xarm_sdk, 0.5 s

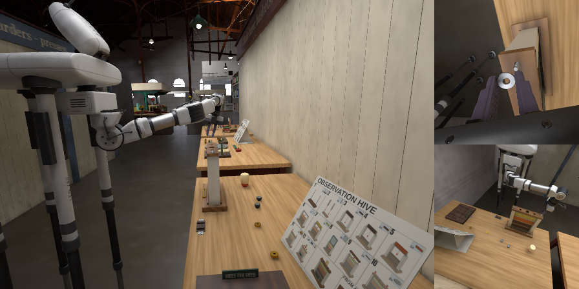R 646 447 363, -25 -1 -97, 97 0 -25, 23. Base. Camera 635 -913 560, 4 98 -19, 100 -4 -3
arm.set_servo_cartesian([645.6, 446.6, 362.6, -165.4, 0.7, 90.4])
arm.set_gripper_position(176)
base.move(0.0, 0.0, 0.0)

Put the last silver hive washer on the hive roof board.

arm.set_servo_cartesian([653.8, 446.3, 359.9, -165.8, 0.8, 90.1])
arm.set_gripper_position(0)
base.move(0.1, 0.0, 0.0)
